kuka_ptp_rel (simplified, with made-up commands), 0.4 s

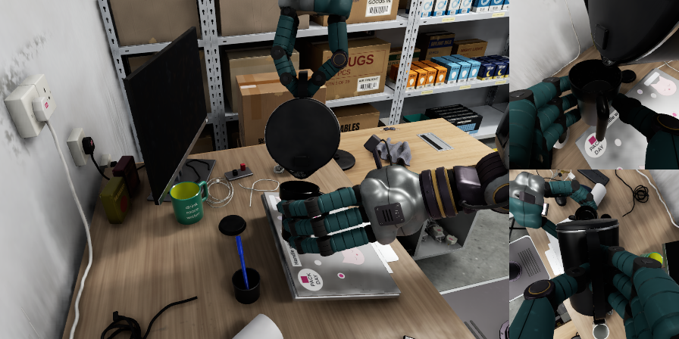R joints 29 26 23 99 -11 44 22, 737 -265 411, 23 35 -91, 89 -45 5, 0, tips 0 -10 229, 37 7 234, 0 11 234, -37 2 231. L joints -24 64 -22 118 -19 -60 73, 794 -91 205, 76 -48 -43, -62 -73 -29, 57, tips 0 45 231, 37 -40 234, 0 -41 234, -37 -38 234. Torso joints 183. Camera 987 419 682, -16 -82 -55, -98 22 -4

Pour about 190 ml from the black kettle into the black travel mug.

R: PTP_REL {A1 -5.87, A2 0.11, A3 -2.94, A4 -1.13, A5 -4.95, A6 2.09, A7 6.32}
L: GRIP(42.5)
